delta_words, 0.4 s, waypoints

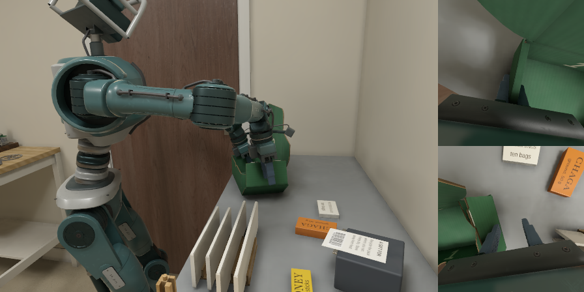R 142 335 844, 17 99 1, 11 -1 -99, 46. L 124 413 1159, 38 92 4, 11 0 -99, 9. Base. Camera 434, -1 26 97, 100 4 0

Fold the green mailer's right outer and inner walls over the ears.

R right 2 up 13 away 72 tipaway 1 tipright 6 open 1 L right 1 down 9 tipaway 0 close 1 B500500500
